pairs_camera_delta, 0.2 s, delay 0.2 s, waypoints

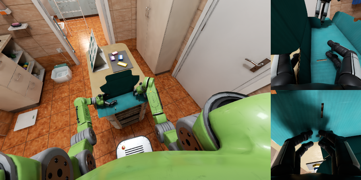R 26 25 839, -26 28 92, -92 22 -33, 14, tips 18 -15 147, 18 15 147, -18 14 147, -18 -15 147. L -190 70 804, 88 -11 47, 31 87 -38, 61, tips 18 38 147, 18 -39 146, -18 -39 147, -18 38 147. Base. Head -14 57. Camera 1607, 0 -55 -84

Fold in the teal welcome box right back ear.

R: position x=-41 y=+4 z=-2 rotation rx=+2.0 ry=+1.3 rz=-0.8 grip=+1 thumb thumb_x=+0 thumb_y=+0 thumb_z=+0 index index_x=+0 index_y=+1 index_z=+0 middle middle_x=+0 middle_y=+1 middle_z=+0 ring ring_x=+0 ring_y=+0 ring_z=+0 | L: position x=+2 y=+6 z=+8 rotation rx=+0.4 ry=-0.7 rz=+0.1 grip=-16 thumb thumb_x=+0 thumb_y=-1 thumb_z=+0 index index_x=+0 index_y=+4 index_z=+0 middle middle_x=+0 middle_y=+0 middle_z=+0 ring ring_x=+0 ring_y=-2 ring_z=+1 | base forward=+0 left=+0 turn_left=+0.0
